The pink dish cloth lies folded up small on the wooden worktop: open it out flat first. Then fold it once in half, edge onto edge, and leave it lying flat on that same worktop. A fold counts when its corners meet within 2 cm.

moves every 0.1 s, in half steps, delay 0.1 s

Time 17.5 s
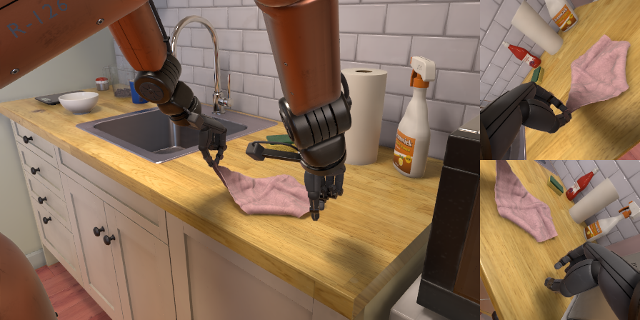C522 R532578392501600501543499590011t513522604i512556605m505537563r492534555e499481313 L487575437501600501429501430000t513467603i514454603m506463555r491465548e444470378

R469520581500488500500
R469520581500488500500
R471520576501488499500
R480516557501490499500
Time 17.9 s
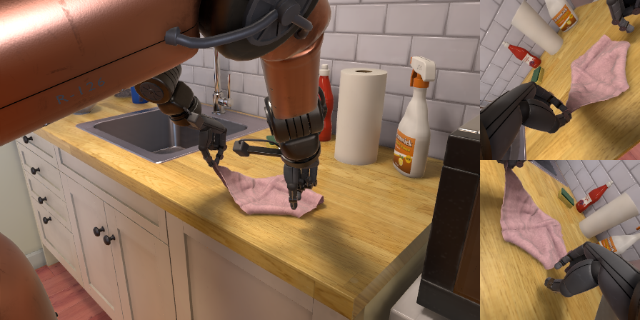C522 R525583409500600500534500594011t513522604i512556605m505537563r492534555e500494322 L487575437501600501429501430000t513467603i514454603m506463555r491465548e444470378

R483510539
R492504517501498501500
R497500506500498500500
hold
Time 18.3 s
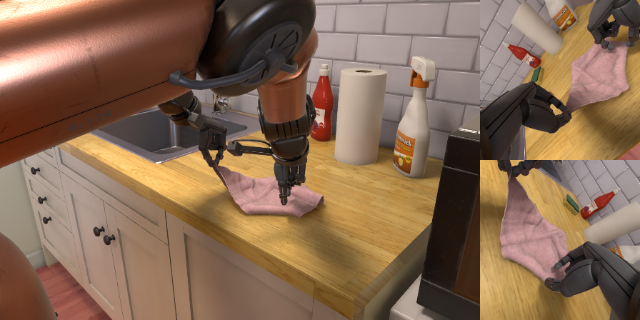C522 R523585416500600501531499595011t513522604i512556605m505537563r492534555e499501327 L487575437501600501429501430000t513467603i514454603m506463555r491465548e444470378

hold
R501506501
R504516501
R507524501503500500500
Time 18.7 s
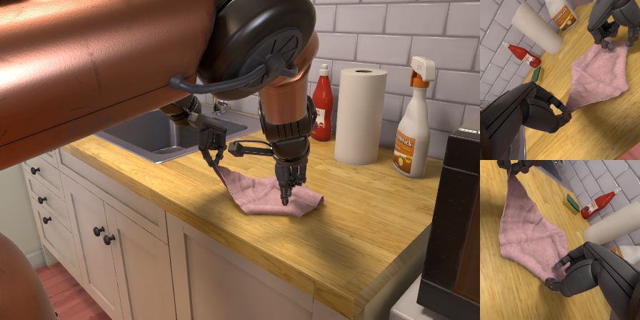C522 R523586416500600501530499595011t513522604i512556605m505537563r492534555e499502327 L487575437501600501429501430000t513467603i514454603m506463555r491465548e444470378

R507528501
R506526500
R501522501
R500516500
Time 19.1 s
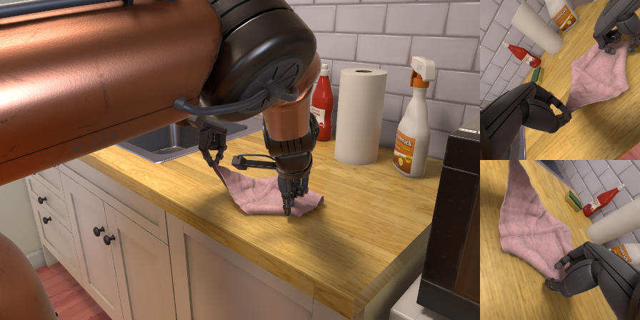C522 R524592417500600502530498595011t513522604i512556605m505537563r492534555e500507328 L487575437501600501429501430000t513467603i514454603m506463555r491465548e444470378

R500512500
hold
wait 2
Rt500505500i501496500
R500502497
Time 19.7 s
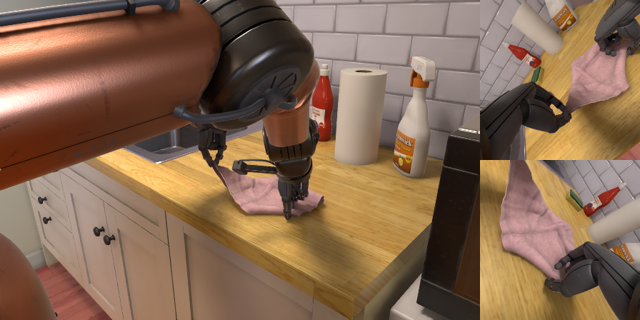C522 R525593417501600502530498595011t513522604i513555605m505537563r492534555e500509329 L487575437501600501429501430000t513467603i514454603m506463555r491465548e444470378

R500500497
Rt500504500i500496500
Rt500504500i500496500
Ri500496500
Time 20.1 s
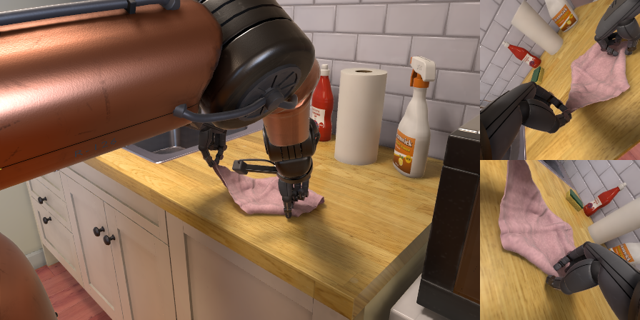C522 R525593417501600502530498595004t513527604i513552605m505537563r492534555e500508329 L487575437501600501429501430000t513467603i514454603m506463555r491465548e444470378

Rt499500500i500499500
Rt500505499i501495499m500500499r500500499
Rt500508497i501492497m500500497r500500497
hold
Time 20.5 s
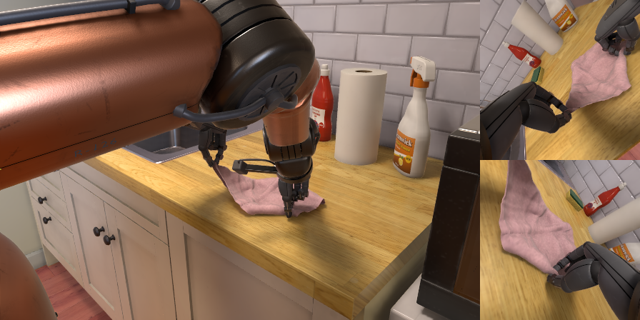C522 R525593417500600502530498595000t513530604i513548605m505537563r492534555e500508329 L487575437501600501429501430000t513467603i514454603m506463555r491465548e444470378

Rm500500497
R499496499m500500497r500500498
R499486499r500500498
R500476497m500500497r500500498e505488491
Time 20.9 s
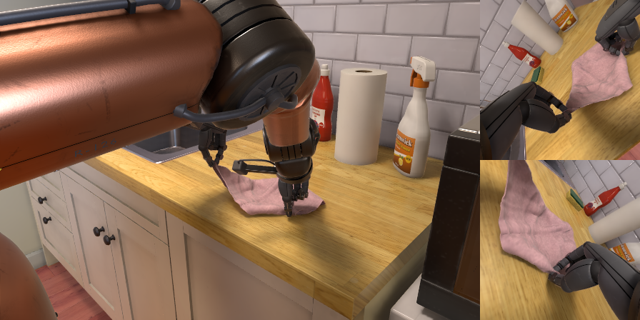C522 R524593417500600502530498595000t513533603i514545604m505537559r492534552e500508328 L487575437501600501429501430000t513467603i514454603m506463555r491465548e444470378

R500464494r500500498e506478484
R500456489m500500497r500500498
R499450486r500501498
R498452485m500500498r500501498
